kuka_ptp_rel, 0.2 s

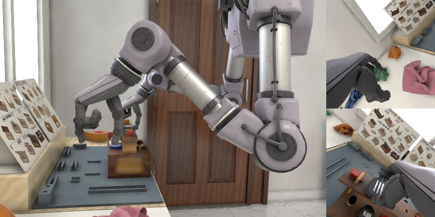R joints -6 32 117 35 -70 -1, 449 -365 202, -1 1 -100, 96 26 -1, 45, tips 16 16 125, 23 76 125, 5 76 125, -12 43 56, -28 40 51. L joints -8 15 142 11 -96 12, 380 300 294, 0 0 -100, -100 0 0, 38, tips 15 -10 124, 24 -82 125, 5 -44 74, -11 -40 66, -27 -38 59. Torso joints 584. Base. Camera 182 959 438, 9 -99 -12, -100 -10 2

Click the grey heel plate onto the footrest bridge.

R: PTP_REL {A1 -0.10, A2 -0.17, A3 -0.14, A4 -0.12, A5 0.17, A6 -0.16}
R: GRIP(29.9)
L: GRIP(38.1)
